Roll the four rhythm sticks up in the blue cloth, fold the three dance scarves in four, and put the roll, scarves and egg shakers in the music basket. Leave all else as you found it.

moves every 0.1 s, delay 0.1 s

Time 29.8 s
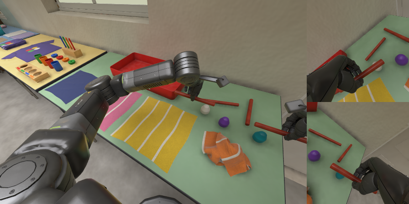C546 R598601310500600500547500588013t515531625i522558625m505560625r488561622l472557609e627540221 L529601353500600500452500412013t516466623i521438625m504438624r488438622l472440610e442576334 E529540

E402500
E438500
R500500499r501497499
hold
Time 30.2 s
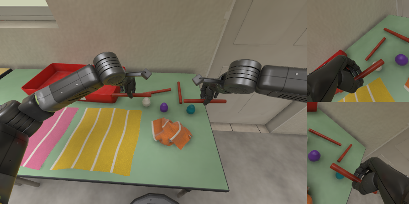C547 R552600345500600500503500600013t515531625i522558625m505560625r487561622l472557609e618540278 L472600352500600500497500400013t516466623i521438625m504438624r488438622l472440610e402576296 E502540

hold
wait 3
Lt500483494i499511496
B500502500
B499506500
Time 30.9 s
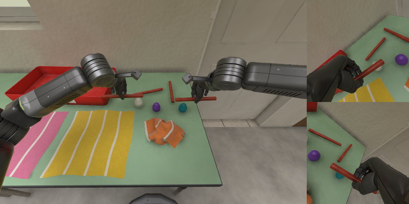C547 R547600347500600500499500600013t515531625i522558625m505560625r488560622l472557609e616540283 L467600351500600500501500400013t516466623i521438625m504438624r488438622l472440610e399576292 E500540

B498511500
B497517500
B496522500
B495527500
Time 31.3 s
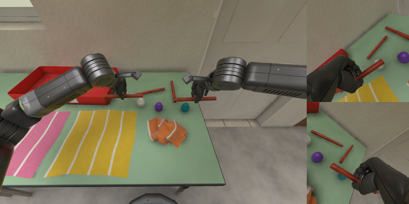C547 R547600347500600500499500600013t515531625i522558625m505560625r488560622l472557609e615540283 L467600351500600500501500400013t516466623i521438625m504438624r488438622l472440610e399575292 E500540

B494531500
B494536500
B493540500
B492544500
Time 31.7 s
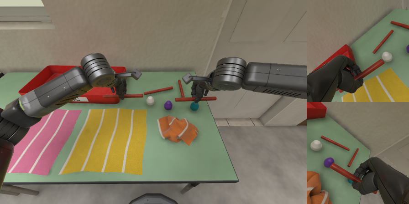C547 R547600347500600500499500600013t515531625i522558625m505560625r488560622l472557609e615540283 L467600351500600500501500400013t516466623i521438625m504438624r488438622l472440610e399576292 E500540

B491548501
B491552501
B491555500
B490558500
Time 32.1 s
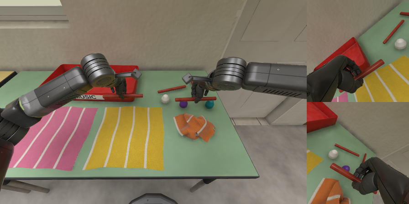C547 R547600347500600500499500600013t515531625i522558625m505560625r488560622l472557609e613540282 L467600351500600500501500400013t516466623i521438625m504438624r488438622l472440610e396576292 E500540

B489562500
B489565500
B488567500
B488569500
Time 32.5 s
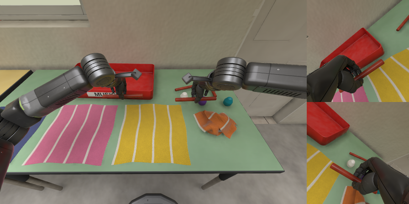C547 R547600347500600500499500600013t515531625i522558625m505560625r488560622l472557609e616540283 L467600351500600500501500400013t516466623i521438625m504438624r488438622l472440610e399576292 E500540

B488571500
B487573501
B487573501
B487572500
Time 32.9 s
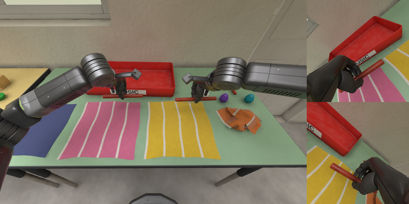C547 R547600347500600500499500600013t515531625i522558625m505560625r488560622l472557609e612540282 L467600351500600500501500400013t516466623i521438625m504438624r488438622l472440610e395575291 E500540

B487573500
B487574500
B487572500
B487572500
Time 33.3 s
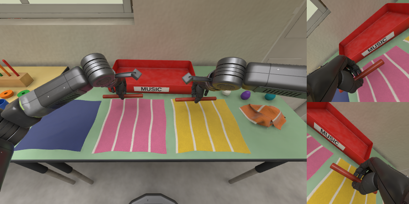C547 R547600347500600500499500600013t515531625i522558625m505560625r488560622l472557609e616540283 L467600351500600500501500400013t516466623i521438625m504438624r488438622l472440610e399576292 E500540

B488571501
B488569501
B488567500
Lt500483494i500511497r500500501 B489565500
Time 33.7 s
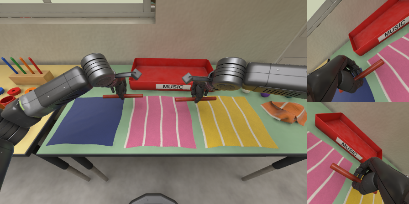C547 R547600347500600500499500600013t515531625i522558625m505560625r488560622l472557609e612540282 L467600351500600500501500400013t516466623i521438625m504438624r488438622l472440610e396575291 E500540

B489562500
B490559500
Lt500483494r500503499 B490555500
B491553500
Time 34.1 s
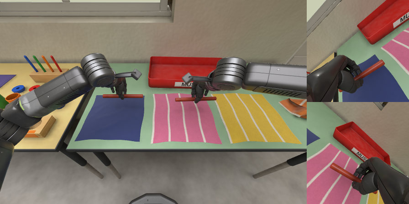C547 R547600347500600500499500600013t515531625i522558625m505560625r488560622l472557609e616540283 L467600351500600500501500400013t515466623i521438625m504438624r488437623l472440610e400576292 E500540

B491549501
B492545501
B493541500
B494537500
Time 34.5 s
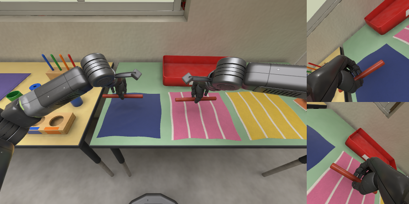C547 R547600347501600500499500600013t515531625i522558625m505560625r488560622l472557609e616540283 L467600351500600500501500400013t515466623i521439625m504438624r488438622l472440610e400576292 E500540

B494531500
B495526500
B496522500
B497517500
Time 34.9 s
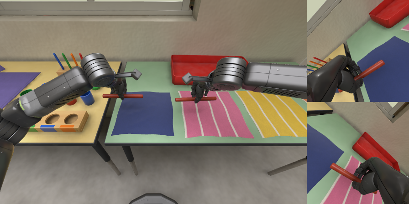C547 R547600347500600500499500600013t515531625i522558625m505560625r488560622l472557609e616540283 L467600351500600500501500400013t515466623i521439625m504438624r488438622l472440610e399576292 E500540

B498512500
B499507500
hold
hold
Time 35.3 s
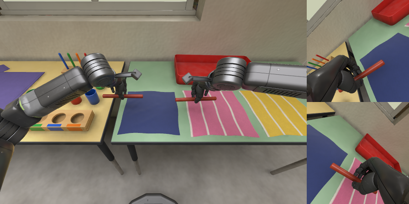C547 R547600347500600500499500600013t515531625i522558625m505560625r488560622l472557609e616540283 L467600351500600500501500400013t515466623i521439625m504438624r488438622l472440610e400576292 E500540

hold
hold
hold
L506504499
L513508498
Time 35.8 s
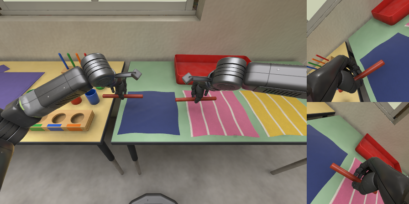C547 R547600347500600500499500600013t515531625i522558625m505560625r488560622l472557609e616540283 L467600351500600500501500400013t515466623i521439625m504438624r488438622l472440610e399576292 E500540

L520513498
L524516497
L526519497
L526519496
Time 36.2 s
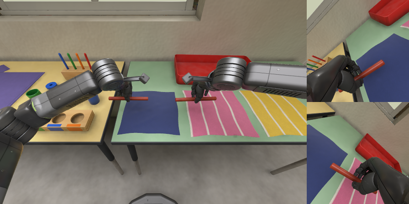C547 R547600347500600500499500600013t515531625i522558625m505560625r488560622l472557609e616540283 L475606350500600500501500400013t515466623i521439625m504438624r488438622l472440610e406579295 E500540

L525519497
L525520496
L525521496
L524520496
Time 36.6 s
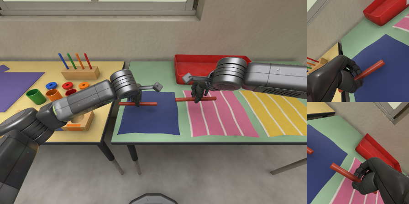C547 R547600347500600500499500600013t515531625i522558625m505560625r488560622l472557609e616540283 L485613350500600500501500400013t515466623i521439625m504438624r488438622l472440610e412583297 E500540

L523522496e518508504
L522521496
L518517497
L513513497
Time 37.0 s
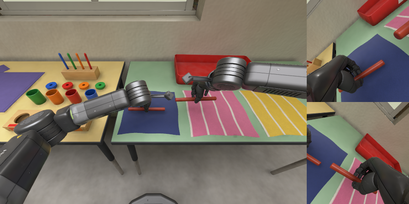C547 R547600347500600500499500600013t515531625i522558625m505560625r488560622l472557609e616540283 L494621348500600500501500400013t515466623i521439625m504438624r488438622l472440610e420587299 E500540

L506507498
hold
hold
hold
L499501499
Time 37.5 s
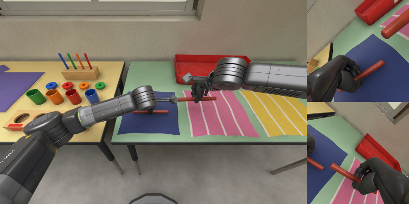C547 R547600347500600500499500600013t515531625i522558625m505560625r488560622l472557609e616540283 L498624348500600500501500400013t515466623i521439625m504438624r488438622l472440610e423589299 E500540

L499503499
hold
L500503499
L500503499
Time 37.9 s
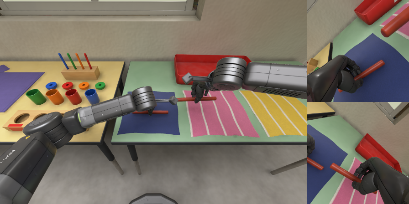C547 R547600347500600500499500600013t515531625i522558625m505560625r488560622l472557609e616540283 L497625348500600500501500400013t515466623i521439625m504438624r488438622l472440610e422589299 E500540

L500504499
L499504499
L499504499t501482494i499512496m500505499r500502500
hold
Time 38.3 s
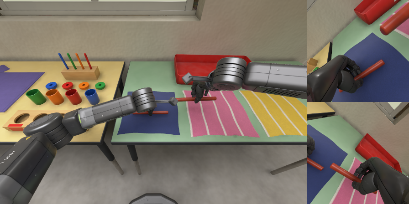C547 R547600347500600500499500600013t515531625i522558625m505560625r488560622l472557609e616540283 L497626348500600500501500400013t515466623i521439625m504438624r488438622l472440610e422590298 E500540

L500500499
hold
hold
hold
hold
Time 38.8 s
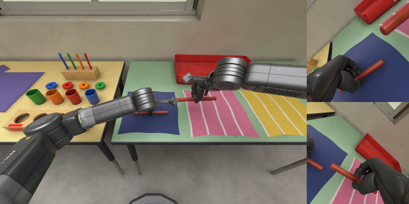C547 R547600347500600500499500600013t515531625i522558625m505560625r488560622l472557609e616540283 L497626348500600500501500400013t515466624i520439625m504438625r488438623l472440610e422590298 E500540

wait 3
Lt500485495i500510497m500504498r500502499
Lt500487496i500508497m500503498
Lt500493498i500504498m500502499r500501500
L500500500t500499500i499500500m500500501r500500501
Lt500501500i500499500m500499500r500499500l500499500
Lt500501500i500499500m500498500r500498500l500498500
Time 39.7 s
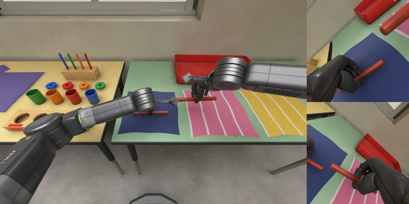C547 R547600347500600500499500600013t515531625i522558625m505560625r488560622l472557609e616540283 L497626348500600500501500400014t515467624i521438625m504438625r487438623l472440610e422590298 E500540

Lm500499500
Lt500500499i500499500m500499500r500498500l500498500
L499500499t500504499i500496500m500497500r500496500l500496500
Lt500504500m500497500
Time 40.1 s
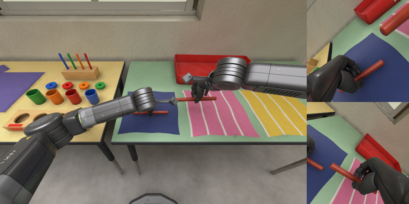C547 R547600347500600500499500600013t515531625i522558625m505560625r488560622l472557609e616540283 L498626348500600500501500400017t515469624i521437625m504436625r487436623l472439610e423590298 E500540

Lm500497500r500496500l500496500
Lt500502501r500497499l500493500
Lm500499500
Lt500501500r500500499l500496500
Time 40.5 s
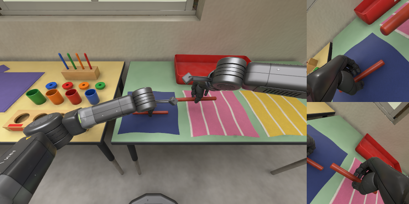C547 R547600347500600500499500600013t515531625i522558625m505560625r488560622l472557609e616540283 L497626348500600500501500400025t515473624i521433625m504433625r487432623l472433610e422590298 E500540

Lt500501500i500499500
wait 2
L500498499
L500495499t500501500m500499500
L500492499
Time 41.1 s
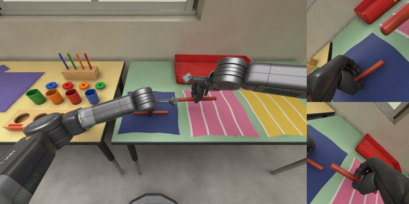C547 R547600347500600500499500600013t515531625i522558625m505560625r488560622l472557609e616540283 L497626348500600500501500400027t515474624i521432625m504433625r487431622l472429610e422589298 E500540

L500490499i500499500m500499500r500499500l500499500
L500487499
L499485499t500502500i500498500m500498500r500498500l500498500
L493483499
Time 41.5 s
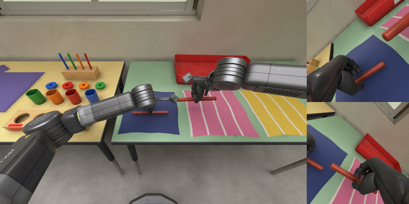C547 R547600347500600500499500600013t515531625i522558625m505560625r488560622l472557609e616540283 L498621348500600500501500400028t515475624i521431625m504432625r487431622l472429610e423587300 E500540

L485482500t500503500i500497500m500497500r500497500l500497500
L472479502
L461478502t500503500i500497500m500497500r500497500l500497500
L454479502e462486488
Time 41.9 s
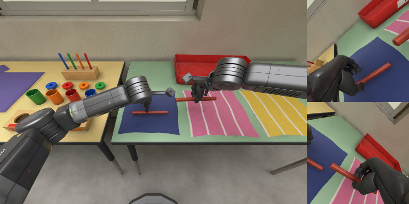C547 R547600347500600500499500600013t515531625i522558625m505560625r488560622l472557609e616540283 L490613348500600500501500400034t514478624i521428625m504429625r487428622l472426610e415584298 E500540

L452482502e461486485
L455484503e465488484
L457486502e468490483
L458488502
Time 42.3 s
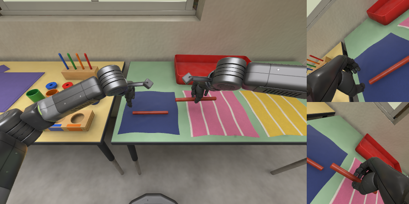C547 R547600347500600500499500600013t515531625i522558625m505560625r488560622l472557609e616540283 L471606350500600500501500400037t514479624i521427625m504427625r487426622l472424610e400579292 E500540

L458489502
L457490502
L458491502t501501500i500499500m500499500r500499500l500499500
L459493502
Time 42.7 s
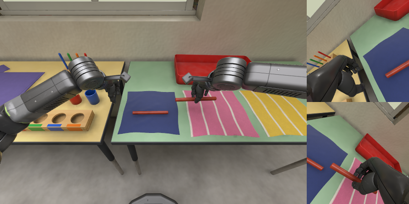C547 R547600347500600500499500600013t515531625i522558625m505560625r488560622l472557609e616540283 L456602350500600500501500400037t514479624i521427625m504427625r487426622l472424610e392576286 E500540

L463495501
L469496501
L477498501
L487499500
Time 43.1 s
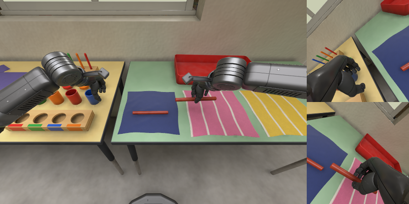C547 R547600347500600500499500600013t515531625i522558625m505560625r488560622l472557609e616540283 L441599351500600500501500400039t515480624i521426625m504426625r487425622l472424610e383574278 E500540

hold
hold
hold
hold
hold
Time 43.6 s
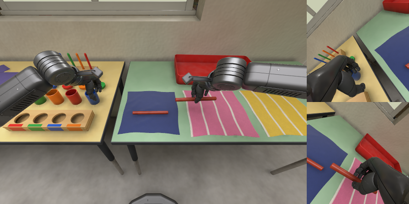C547 R547600347500600500499500600013t515531625i522558625m505560625r488560622l472557609e616540283 L438599351500600500501500400039t515480624i521426625m504426625r487425622l472424610e382573276 E500540

L501501499
hold
L501501499
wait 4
R503499499
R507498500500501500500
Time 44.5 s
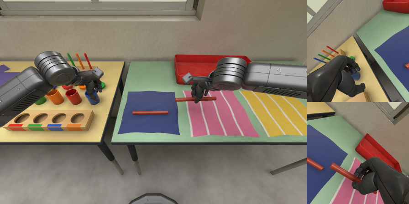C547 R548600347500600500499500600013t515531625i522558625m505560625r488560622l472557609e616540283 L438599351500600500501500400039t515480624i521426625m504426625r487425622l472424610e382574276 E500540

R512496501e505495493
R517494501500502500500e508492490
R522491501500502500500e510491485
R527490500500503500500e511492483
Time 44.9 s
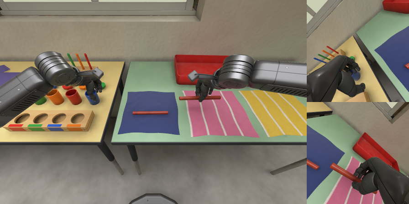C547 R553598347500600500501500600013t515531625i522558625m505560625r488560622l472557609e618539280 L438599351500600500501500400039t515480624i521426625m504426625r487425622l472424610e382574276 E500540

R530488500500504500500e512489480
R533488499500504500500e512489478
R537486498500504500500e513489475 Le499497500
R540484496500505500500e513490473
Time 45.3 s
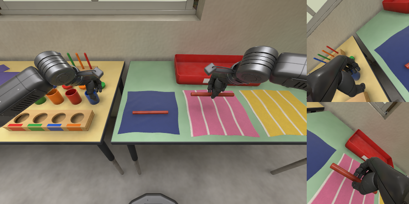C547 R565593347500600500506500600013t515531625i522558625m505560625r488560622l472557609e623534272 L438599351500600500501500400039t515480624i521426625m504426625r487425622l472424610e382573276 E500540

R542484494500506500500e513490471
R542485492500506500500e512493471
R542485491500506499500e512496471
R542486488500506499500t503520493m500498499r500498499e511499471
